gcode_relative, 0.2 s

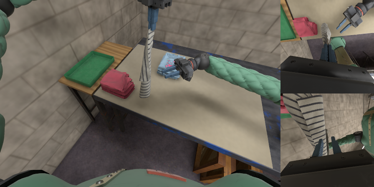R 605 -132 1088, -30 94 -13, -95 -31 0, 27. L 633 -49 1307, 0 1 -100, -70 -72 0, 2. Base. Head 0 52. Camera 140 -4 1520, 61 0 -79, 0 -100 0

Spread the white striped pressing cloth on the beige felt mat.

T1 G91 G1 X-9.6 Y6.1 Z-0.4 A0.1 B0.0 C-5.9 S27.1
T2 G91 G1 X-0.3 Y-0.1 Z0.1 A0.0 B0.0 C0.0 S0.0
